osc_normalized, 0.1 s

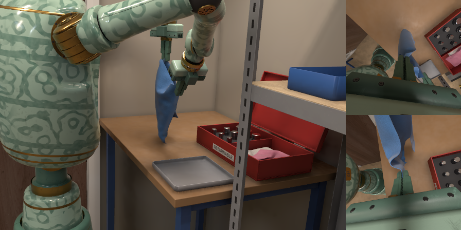R 404 -73 216, 0 59 -80, 100 0 -1, 2. L 418 84 309, 0 0 -100, 59 -80 0, 3. Base. Camera -117 -1176 449, 40 88 -25, 91 -40 5

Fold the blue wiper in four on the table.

[-0.016, -0.018, 0.016, -0.048, 0.000, 0.004, 1.00, -0.018, 0.004, -0.012, 0.001, 0.000, 0.096, 0.91, 0.000, 0.000, 0.000]
